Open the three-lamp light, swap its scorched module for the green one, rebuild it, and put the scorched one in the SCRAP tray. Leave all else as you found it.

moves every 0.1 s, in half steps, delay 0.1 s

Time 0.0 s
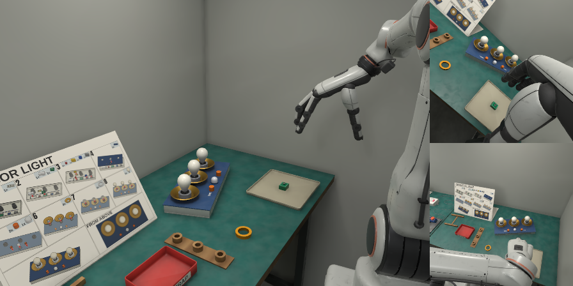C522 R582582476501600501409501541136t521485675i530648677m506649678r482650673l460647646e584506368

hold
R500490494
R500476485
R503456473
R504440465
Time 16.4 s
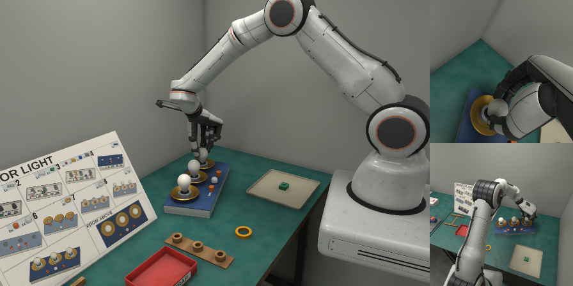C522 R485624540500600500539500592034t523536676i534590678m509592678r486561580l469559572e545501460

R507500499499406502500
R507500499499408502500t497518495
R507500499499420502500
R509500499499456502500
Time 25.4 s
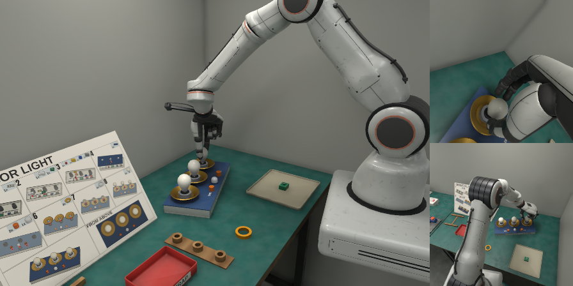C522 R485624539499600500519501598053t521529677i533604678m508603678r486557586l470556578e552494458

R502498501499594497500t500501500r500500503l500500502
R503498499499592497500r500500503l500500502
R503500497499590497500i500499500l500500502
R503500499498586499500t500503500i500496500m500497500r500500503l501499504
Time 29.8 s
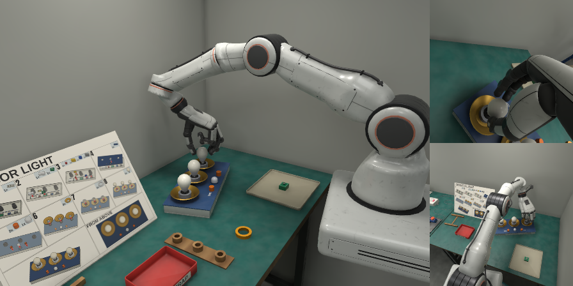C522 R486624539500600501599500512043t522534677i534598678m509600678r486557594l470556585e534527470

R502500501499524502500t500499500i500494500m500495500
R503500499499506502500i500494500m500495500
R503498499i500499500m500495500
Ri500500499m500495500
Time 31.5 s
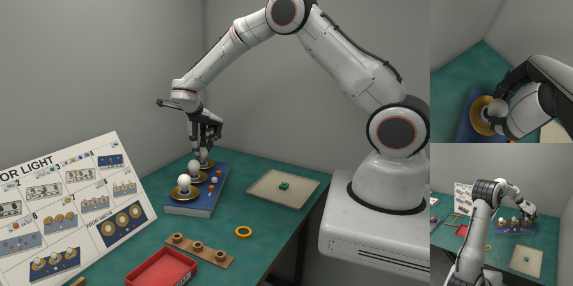C522 R485624540500600500536500593035t521535677i534591678m509592678r486558582l470558574e547499459

R502500496501406503500r499502498
R504500495501410503500t502517496i498491497m499493497
R504498495499440502500t501507499i499496499m500497499r500501500
R503500497499478502500t500499500i500499500m501500500r501499501
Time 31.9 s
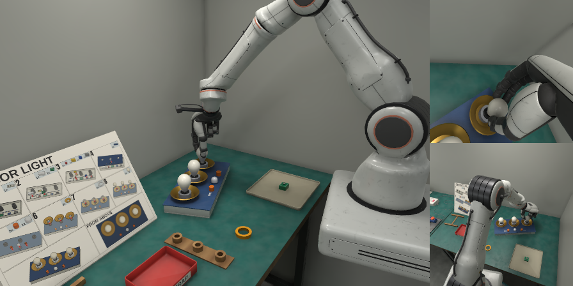C522 R485623539501600500468500595035t521536676i534591678m509593678r486560580l469559572e558490458

Rt500498500i501500500m501500500
R503500499t500497500i500501500m500501500
R503500499500532500500t500497500i500501500m500501500
R504500502500570500500t500495500i499504499m500504499r499500501l500500501
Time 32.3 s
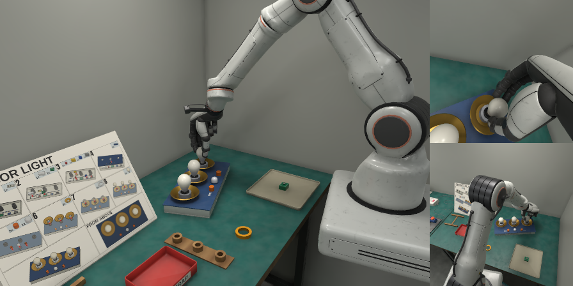C522 R485623539500600500458500591040t521534677i535594679m509595678r487559581l469559573e560489459

R501498503500590500500t500494500i499511499m499509499r500497504l500499502
R503498503501596498500t500498500i499510499m499509499r499499508l501497507
R503498503501594498500i500505500m500504500r500499506l501498505
R502498501501596498500r500499505l501497505
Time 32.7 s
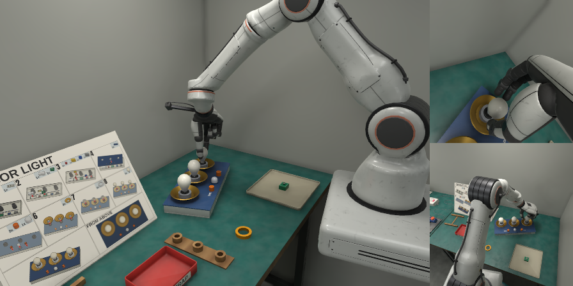C522 R485623539499600500517501599054t521528677i534603678m509604677r486556585l469557576e551495458

R502498501499596497500m500498500r500500503l501498504
R503500499499590497500r500500503
R503502499499588497500r500500503l500500502
R503500499499584497500t500505500i500495500m500496500r500501503l500501503
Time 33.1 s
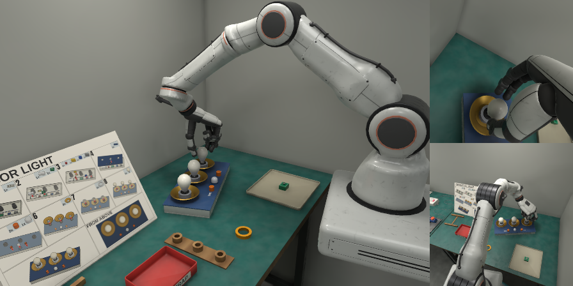C522 R485623540499600500577500564053t521529677i534604678m509604677r486556591l470554582e539510463

R503500499498574499500
R503500499498570499500t500505500i500495500m500496500
R503500499498560499500t500504500i500495500m500496500
R503502499497536501500t500504500i500495500m500496500
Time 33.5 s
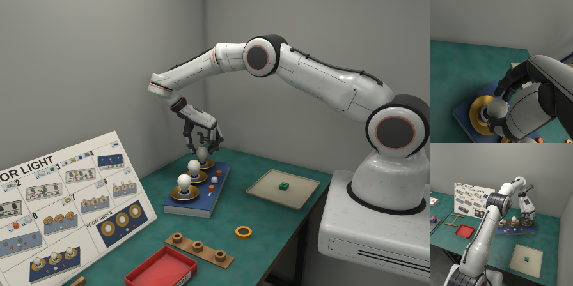C522 R485623540500600501599499511044t521534677i534599678m509600677r486557594l470555585e533530471

R503502499499512502500t500504500i500495500m500496500
Rt500499500i500495500m500496500
Ri500495500m500501500
Rt501506499i499498500m500499500r499500499l500500499
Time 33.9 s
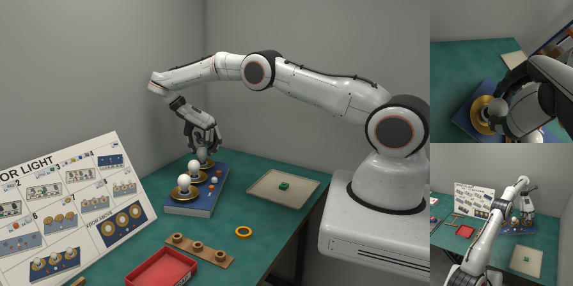C522 R486623540500600500600500495038t521535677i534593678m509595678r486557594l470555585e532537474

Rt501515497i499496498m500496498r499500496l500501497
R501498498500492500500t501518496i499495498m500493498l501501496
R503498499500468500500t501514497m500495498r500500496l501501496
R503498499500444500500t501514497i499494498m500494498r500500496l501501496
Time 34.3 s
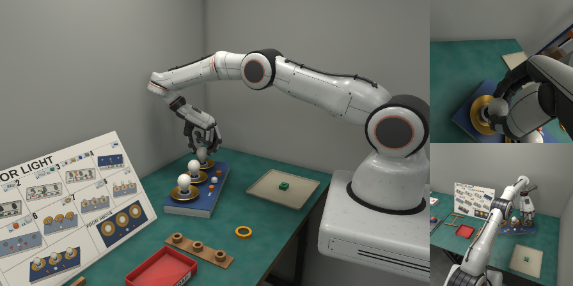C522 R485624540500600500600500501035t521538676i534592678m509595677r486557590l470556581e532536474

R503498497500434500500t501516496i499492498m500493498r500501496
R503498497502426501500t501518496m500492498r500501496l500501497
R501498498502420501500t501520495i499492498r500501496l500501497
R503498499502414501500r500501496l500501497
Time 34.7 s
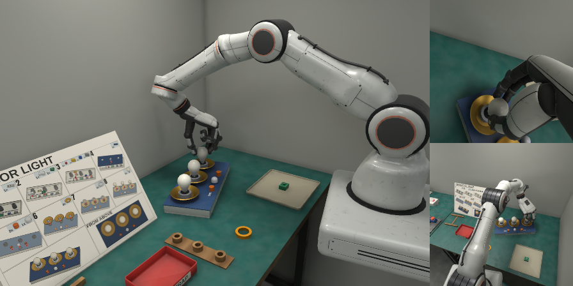C522 R485623540500600500586500551034t522538676i534592678m509595677r486558585l470558577e536518466

R503498499502410501500t501519495r500501496l500501497
R503498499502408501500
R503498499502406501500r500502498l500501498
R503498499502408501500
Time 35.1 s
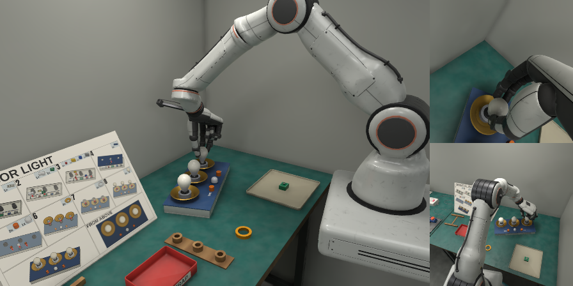C522 R485623539500600499533501594034t522538676i534592678m509594677r486559581l469559573e546500459

R503498497502408501500
R503498497499408502500r499501499
R504498500499428502500t500510498i499496499m500496499r500500499
R504498500501466503500t500499500i500499500m500499500r500499500
